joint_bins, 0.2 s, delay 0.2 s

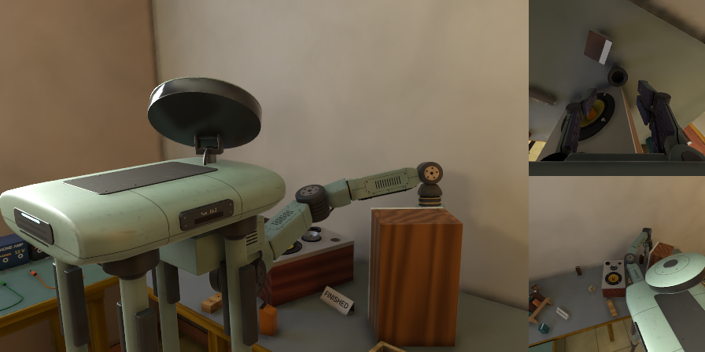R joints -10 107 85 60 68 101 -74, 783 -263 171, -12 -13 -98, 35 -93 8, 66. Torso joints 604. Base. Camera -483 -776 701, 71 67 -21, 68 -73 -3

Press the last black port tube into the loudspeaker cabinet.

129 126 132 131 131 126 124 140 128 128 128 128
